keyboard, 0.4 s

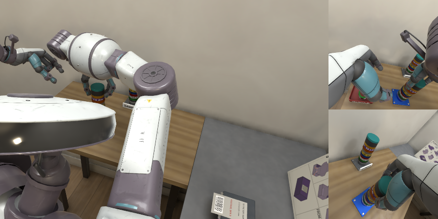R -215 625 892, 0 100 0, 98 0 18, 54, tips 22 18 153, 30 93 154, 6 91 154. L -387 561 898, 71 71 -3, 1 -4 -100, 44, tips 22 -14 153, 21 -102 155, 8 -54 92. Camera 792, 7 61 79, 99 -12 0

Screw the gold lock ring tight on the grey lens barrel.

R> a2 w2 q35 z11 thumb -1 -6 0 index 0 6 0 middle 0 8 0
